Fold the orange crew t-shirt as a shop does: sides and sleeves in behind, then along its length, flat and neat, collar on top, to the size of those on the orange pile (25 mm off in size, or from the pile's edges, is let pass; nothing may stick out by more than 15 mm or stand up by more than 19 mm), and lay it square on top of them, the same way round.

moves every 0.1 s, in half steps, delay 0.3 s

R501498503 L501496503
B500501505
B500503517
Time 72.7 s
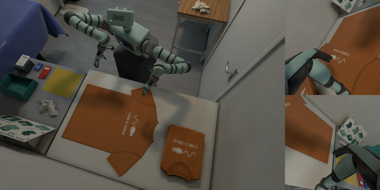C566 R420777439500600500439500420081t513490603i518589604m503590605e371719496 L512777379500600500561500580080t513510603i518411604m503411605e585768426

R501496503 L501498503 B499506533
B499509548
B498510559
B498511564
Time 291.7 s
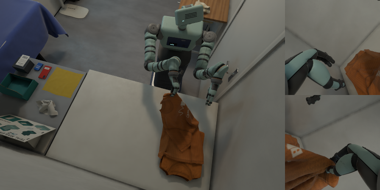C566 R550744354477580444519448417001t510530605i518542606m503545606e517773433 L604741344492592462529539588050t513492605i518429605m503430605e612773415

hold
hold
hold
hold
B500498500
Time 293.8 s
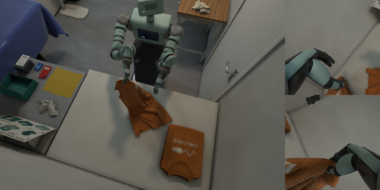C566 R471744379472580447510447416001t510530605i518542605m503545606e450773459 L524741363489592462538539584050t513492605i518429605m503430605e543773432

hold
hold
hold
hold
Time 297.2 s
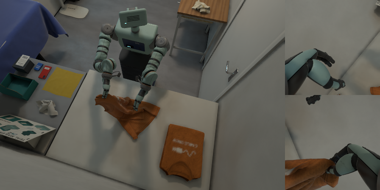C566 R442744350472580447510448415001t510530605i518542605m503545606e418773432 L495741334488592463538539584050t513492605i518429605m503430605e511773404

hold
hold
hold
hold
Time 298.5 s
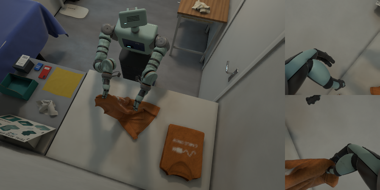C566 R442744350472580447510448415001t510530605i518542605m503545606e418773432 L495741334488592463538539584050t513492605i518429605m503430605e510773404

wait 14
R478504518503500499500 L503512499503504499500e517510494
R457512531505500499500 L504526498504508500500e533520491
R449514533505500499500 L503532495504510500500e537524491
R449514533505500499500 L503532495504510500500e536520493
R449516533506500497500 L503534495505510499500e528520495
R451514534506500497500 L505532496505510499500
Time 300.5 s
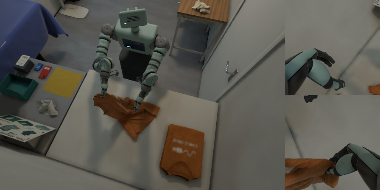C566 R439745353472581448510449415001t510530605i518542605m503545606e415776433 L496744334488593464540538584050t513492605i518429605m503430605e514775403

R448514535505500499500 L503532495506510501500
R449512533505500499500 L503530495506510501500
R451514534507500500500 L505530496505508499500
R452516535508500498500 L505532496505510499500
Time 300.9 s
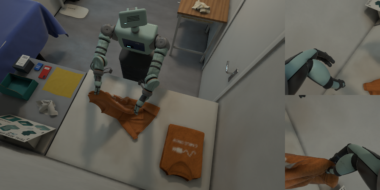C566 R426749360474583451510452413001t510530605i518542605m503545606e409782436 L496753332486594470547534582050t513492605i518429605m503430605e519780402

R454524531506496497500 L504538493505512499500
R460530530507492495500 L503540490504512498500
R461534531509492496500 L502540489505512496500
R460536530509492496500 L502540489505512496500
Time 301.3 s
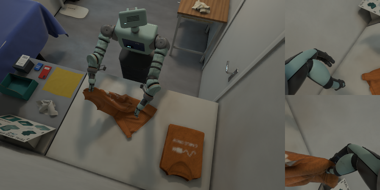C566 R415754368475586455510456411001t510530605i518542605m503545606e403788440 L497761330484596475553530579050t513492605i518429605m503430605e521783403

R461536531507492495500 L503540490505512496500
R461534531507492495500 L503540490505512496500
R461534531509492496500 L503542490505514496500
R463532527509492496500 L502538492504512498500
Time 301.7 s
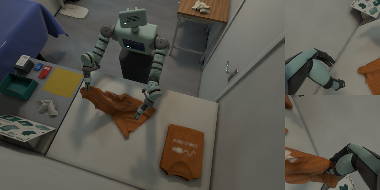C566 R406762374481589458514460409001t510530605i518542605m503545606e397794447 L497770327484597480561525575050t513492605i518429605m503430605e524785403

R478518518505494496500 L502520497503506499500
R493504508 L502504501
hold
hold
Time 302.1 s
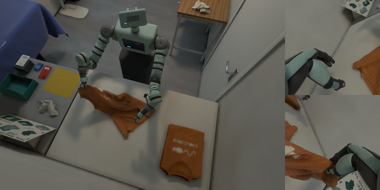C566 R398770380487592462519465408001t510530605i518542605m503545606e392800454 L498780325485598486569521569050t513492605i518429605m503430605e527787403

hold
hold
hold
R500496500
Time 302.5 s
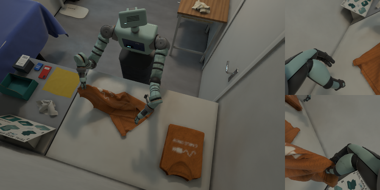C566 R397771381488592463520465408001t510530605i518542605m503545606e391801455 L498781325485598486569520569050t513492605i518429605m503430605e527787403

hold
R501496503
hold
hold
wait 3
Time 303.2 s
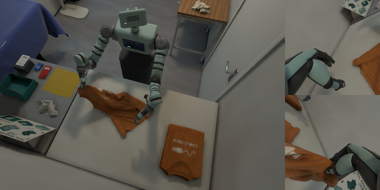C566 R397771381488592463520465408001t510530605i518541605m503545606e391800455 L498781325485598486569520569050t513492605i518429605m503430605e527787403

hold
R508516498503500502500
R513534494506500501500
R514540492506500501500
R515540490506500501500
R515540490506500501500
R515540490506500501500
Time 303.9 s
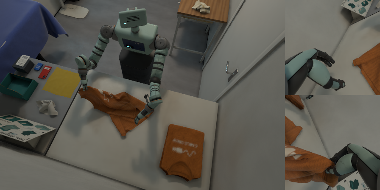C566 R399777379487593465520468407001t510530605i518541605m503545606e392802456 L498781325485598486569520569050t513492605i518429605m503430605e527787403

R520534489506500501500
R528530488
R530528487503500502500
R530528487503500502500
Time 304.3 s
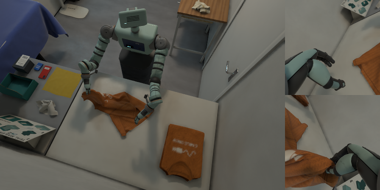C566 R402786377486594470520473406001t510530605i518541605m503545606e395806457 L498781325485598486569520569050t513492605i518429605m503430605e527787403

R529526486504500500500
R528528488504500500500e524508495
R529528486504500500500
R529526486
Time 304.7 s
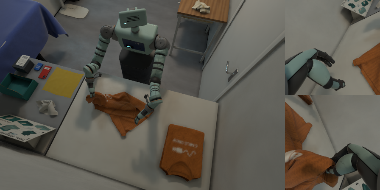C566 R408794373485595473520476405001t510530605i518541605m503545606e399809457 L498781325485598486569520569050t513492605i518429605m503430605e527787403

R529526486503500502500
R529528486503500502500
R531524486503500499500
R533520487504500498500
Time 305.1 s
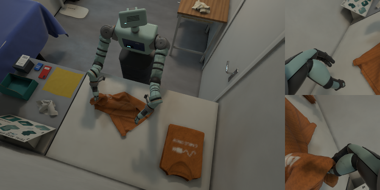C566 R414800370485596476520479404001t510530605i518541605m503545606e403810456 L498781325485598486569520569050t513492605i518429605m503430605e527787403

R533518487505500499500
R533518487505500499500
R531518486
R531518486504498498500e504490489
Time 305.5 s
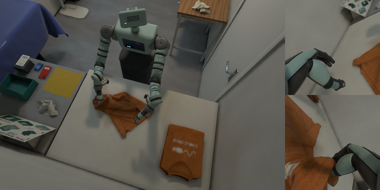C566 R421806366485597479520482404001t510530605i518541605m503545606e407811455 L498781325485598486569520569050t513492605i518429605m503430605e527787403

R531518486505498499500e495484485
R531518486504500498500e502486485
R534518485504500498500e512488486
R530516487e508486486
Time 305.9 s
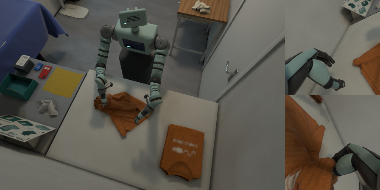C566 R428811363486597483520486403001t510530605i518541605m503545606e410810453 L498781325485598486569520569050t513492605i518429605m503430605e527787403

R519508495503500499500e501488491
R504500500
hold
hold
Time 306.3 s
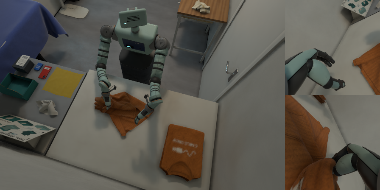C566 R435816359487598485520488403001t510530605i518541605m503545606e411807450 L498781324485598486569520569050t513492605i518429605m503430605e527787403

hold
hold
hold
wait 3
B505500500
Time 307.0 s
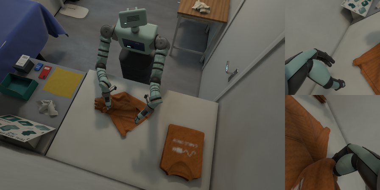C566 R435816359487598486520489403001t510530605i518541605m503545606e411806450 L498781325485598486569520569050t513492605i518429605m503430605e527787403

B516500500
R499500497 B529500501
L496506491501502498500 B537500502
B538500501
B532500501
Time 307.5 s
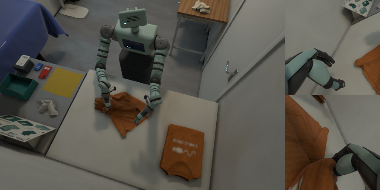C566 R434815356487598485520488403001t510530605i518541605m503545606e410806447 L497780321485598485569521569050t513492605i518429605m503430605e526786400

B519500501
hold
hold
hold
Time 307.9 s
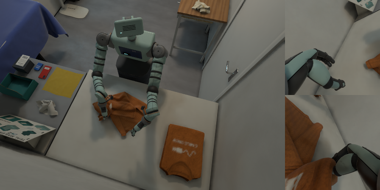C566 R430817338487598486521489403001t510530605i518541605m503545606e406806431 L493783304486598487570519569050t513492605i518429605m503430605e522786385

hold
hold
hold
L501494505
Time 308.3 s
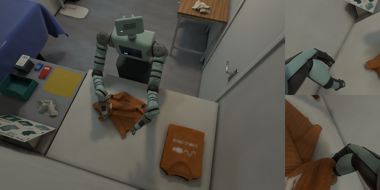C566 R431815341487598485521488403001t510530605i518541605m503545606e406807430 L493780306486598486570520569050t513492605i518429605m503430605e522786384

hold
hold
hold
L496500502i500501500
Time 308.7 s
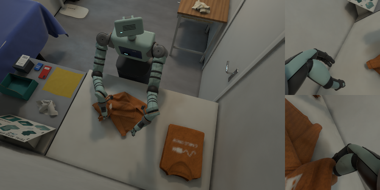C566 R430816339487598486521489403001t510530605i518541605m503545606e406806430 L493781305486598486570520569050t513492605i518429605m503430605e522786383

L484514507499504495500t500497500i500502500m500501500
L470528513499508490500t501488499i500508500m500504500
L463536513499510490500t500497500i500502500m500501500
L460536514499512490500t501488498i500509499m500506499
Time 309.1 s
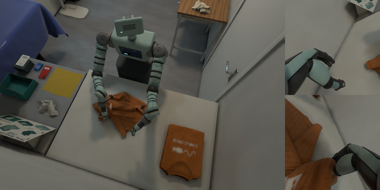C566 R430816339487598486521489403001t510530605i518541605m503545606e406806430 L492782305486598486570520569049t513492605i518430605m503430605e522786384

L461536512499512490500t500504500i500498500m500499500
L461536512499510490500m500499500e497510505
L463536513498510487500e505508503
L464538514500510488500
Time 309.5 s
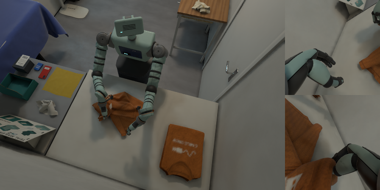C566 R430816340487598486521489403001t510530605i518541605m503545606e406806430 L485790308493599486577514562035t513483604i518437605m503434605e519790386

L463538513499510490500i500499500
L463538513498512492500e496504502
L462542510496512491500e504504500
L464548507493510489500e501504503
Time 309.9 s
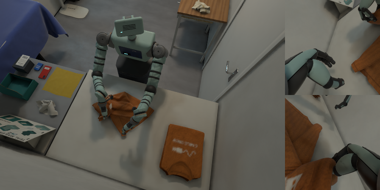C566 R430816340487598486521489403001t510530605i518541605m503545606e406806430 L477799310500599486582508557043t513488604i518433605m503432605e519792387

L462552506491510488500e501502503
L465548505493510489500e498498499
L481528505e496498500
L495506504498502499500
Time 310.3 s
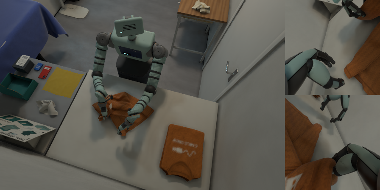C566 R430816339487598486521489403001t510530605i518541605m503545606e406806430 L468811311508598481587502549044t513489604i518432605m503432605e518794388

hold
hold
L498508503
L498518503502500501500
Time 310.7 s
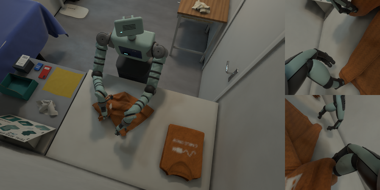C566 R430816340487598486521489403001t510530605i518541605m503545606e406806430 L464816311512597478589500546044t513489604i518432605m503432605e518794388

L499522502
L501522503501500503500
L501522503
L498520503502500501500
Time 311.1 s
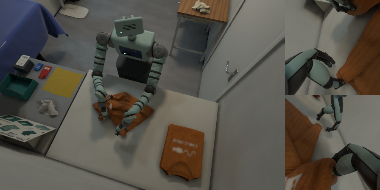C566 R430816340487598486521489403001t510530605i518541605m503545606e406806430 L464819311511597479589500546044t513489604i518432605m503432605e518795389

L498520503
L501520503502500501500
L501510503
hold
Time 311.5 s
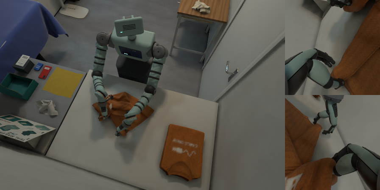C566 R430816340487598486521489403001t510530605i518541605m503545606e406806430 L464825311510597480589500546044t513489604i518432605m503432605e518796390

hold
Lt500497500i500503500m500502500
Lt500495500i500505500m500505500
L501498503
Lt500496500i500505500m500505500
Lt500496500i500505500m500504500
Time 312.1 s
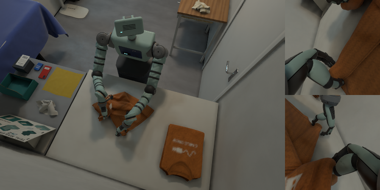C566 R430816340487598486521489403001t510530605i518541605m503545606e406806430 L463827311510598481589500546042t513488604i518433605m503432605e518797390

Lt500496500i500505500m500504500
Lt500496500i500505500m500504500
Lt500496500i500505500m500504500
Lt499496500i500505500m500504500
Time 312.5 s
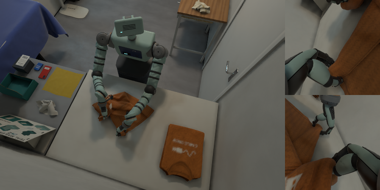C566 R430816340487598486521489403001t510530605i518541605m503545606e406806430 L463828311510598481589500546032t513484604i518439605m503438605e518797390

Lt499496500i500505500m500504500
Lt500496500i500505500m500504500
Lt500496500i500505500m500504500
Lt500496500i500505500m500504500
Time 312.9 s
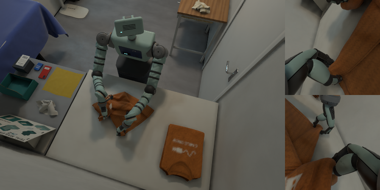C566 R430816340487598486521489403001t510530605i518541605m503545606e406806430 L463828311510598481589500546021t513479605i518446605m503443605e518797390

Lt500495500i500505500m500504500
Lt500495500i500506500m500504500
Lt500495500i500506500m500504500
Lt500495500i500506499m500505500
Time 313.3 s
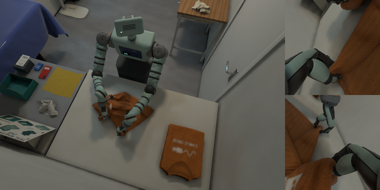C566 R430816340487598486521489403001t510530605i518541605m503545606e406806430 L463828311510598481589500546012t513474605i518451606m503448605e518797390

Lt500494500i500507498m500505500
Lt500493499i500507498m500505500
L501496503t500496499m500505500
Li499502500m500506500
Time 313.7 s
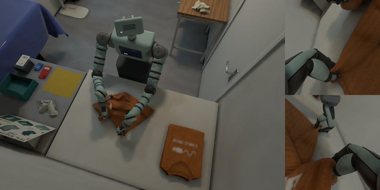C566 R430816340487598486521489403001t510530605i518541605m503545606e406806430 L463828311510598481589500546004t513471605i518456606m503453605e518797390

Lm500506499
Lt501487496i498508497m500504498
Lt503470487i498518491m501508494
Lt506457476i496527484m501512492
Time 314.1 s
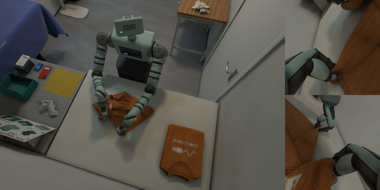C566 R430816340487598486521489403001t510530605i518541605m503545606e406806430 L463827311510598481589500546002t513472606i518457606m503457606e518797390

Lt507454471i496530481m501515490
hold
hold
hold
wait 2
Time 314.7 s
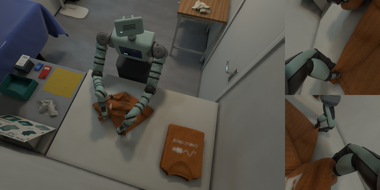C566 R430816340487598486521489403001t510530605i518541605m503545606e406806430 L463827311510598481589500546000t513470605i518458606m504457606e518797390

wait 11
R488476509497504501500 L517476507498492503500
R478458515495506501500 L532456509496486507500
R474452517492506502500 L536448509495484509500
R472452516492508502500 L535448511495484509500
R472452516494508503500 L535450511495484509500
R474452517494508503500 L536450509497484510500
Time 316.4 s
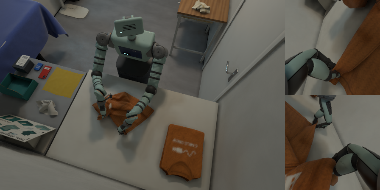C566 R428812341487598484518486403001t510530605i518541605m503545606e405806430 L467823312508598480586503551000t513470605i518458606m504457606e521800391

R472452516495508501500 L537450508498484508500
R472454516495506501500 L534448508496484507500
R469452517492508502500 L532450509495486509500
R465452517492510502500 L531450511494488510500
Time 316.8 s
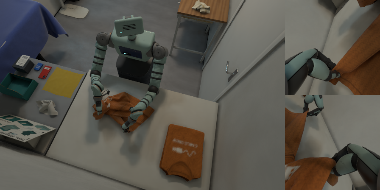C566 R421802344484596479513481403001t510530605i518541605m503545606e402806431 L474812314504597477579511561000t513470605i518458606m504457606e526804393

R462452518492510502500 L531448511495488509500
R464454519492510502500 L532448509495488509500
R464454519492510502500 L530448508494488510500
R462452518492510502500 L529448510494488510500
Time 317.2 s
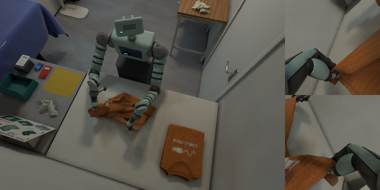C566 R414792347481595474508475403001t509530605i518541605m503545606e399805431 L482802315500596473571519568000t512470605i518458606m504457606e528805393

R462452518492510502500 L531450511495488509500
R463452520491510504500 L531450511495488509500
R463452520491510504500 L529448510494488510500
R462452518492508502500 L531448511494488510500
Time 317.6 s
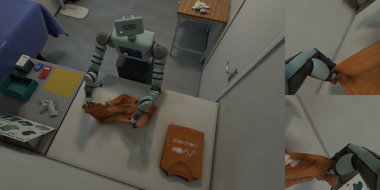C566 R407783350478593470502470405001t509530605i518541605m503545606e396803431 L487792316495595470563526573000t512470605i518458606m504457606e530805393

R462452518492510502500 L531448511494488510500
R464454519492510502500 L529448510494488510500
R473452519489510503500 L524446511493490508500
R481450521488510505500 L517444514490490506500
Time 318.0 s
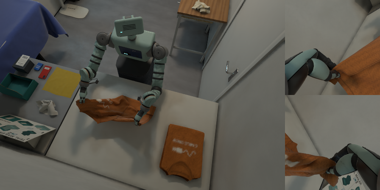C566 R398773354474590466496463407001t509530605i518541605m503545606e393800430 L494781318491593465554534577000t512470605i518458606m504457606e531804392

R483448522488510505500 L516440516487490506500
R484448521490510506500e488478493 L516440516489492507500e489484491
R484448521488510505500e487478495 L515442513489492507500
R484450521489510503500e490480494 L514442515489490507500
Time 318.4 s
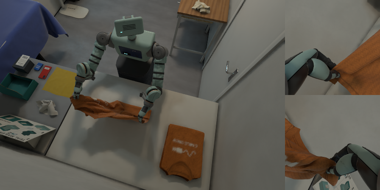C566 R391763357470587461490456411001t509530605i518541605m503545606e391797429 L500770320488591459545541579000t512470605i518458606m504456606e531801390

R484450521489510503500 L516442516490490506500
R484450521488510505500 L516442516490490506500
R484448521488510505500 L516442516487490506500
R484448521488510505500 L514442515487490506500
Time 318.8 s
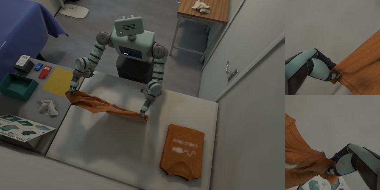C566 R387752361464582456485448416001t508530605i518541605m503545606e389792428 L503758322486586451537551578000t512470605i518458606m504456606e529797388

R484450521488510505500 L515442513489490507500
R485454519489510503500 L515444513490490506500
R490470513494506503500 L510464510494494503500
hold
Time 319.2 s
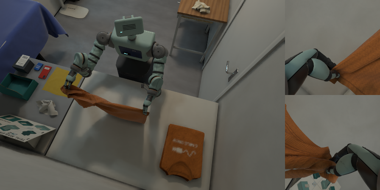C566 R383740365458576451480440423001t508530605i518541605m503546606e388787426 L507744325486580441527560575000t512470605i518458606m504456606e528792385

R501496503
hold
hold
hold
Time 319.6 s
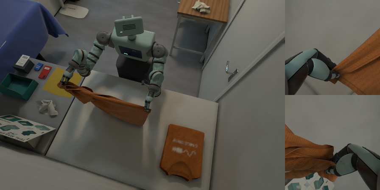C566 R380734368454573450478436427001t508530605i518541605m503546606e387784425 L509736327486577437522564574000t512470605i518458606m504456606e527788383

hold
hold
hold
hold
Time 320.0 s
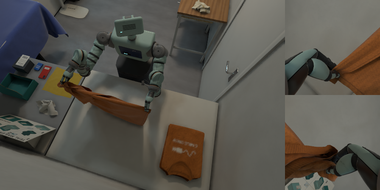C566 R380734368454573450478436427001t508530605i518541605m503546606e387784425 L509736326487577437522564573000t512470605i518458606m504456606e527788383

hold
hold
hold
hold
